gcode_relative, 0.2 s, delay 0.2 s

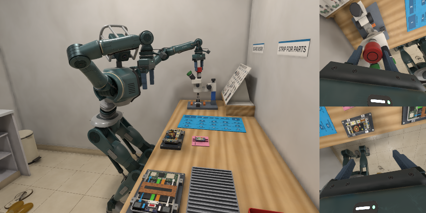R 337 -343 332, 0 0 -100, 0 -100 0, 110. L 551 395 324, 3 1 -100, -62 -78 -3, 58. Base. Camera 600 -1190 484, -23 93 -29, 97 23 -5

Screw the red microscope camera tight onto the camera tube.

T2 G91 G1 X0.0 Y0.0 Z0.0 A0.2 B-0.1 C0.3 S58.1
